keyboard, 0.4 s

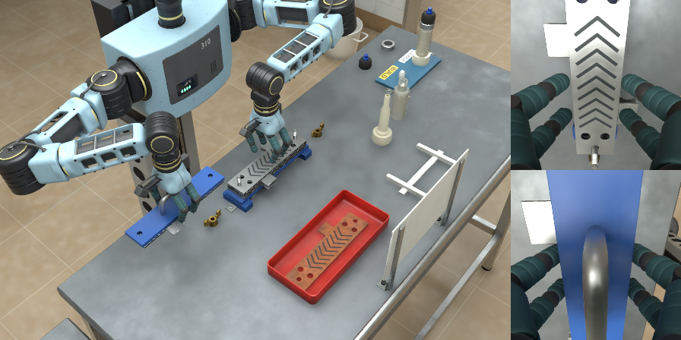R -224 1021 888, 0 100 0, -75 0 66, 51, tips 18 -33 131, 19 34 131, -19 34 131, -19 -33 131. L -16 1064 1105, 0 100 0, -75 0 66, 44, tips 18 30 131, 19 -31 131, -19 -31 131, -19 31 131. Base. Camera 1162, -3 72 70, 100 5 0

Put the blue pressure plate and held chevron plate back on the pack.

R> d61 r1 w62 x15 L> d53 r11 w59 x19 thumb 0 -3 -1 index 0 6 -1 middle 0 6 -1 ring 0 -6 -1
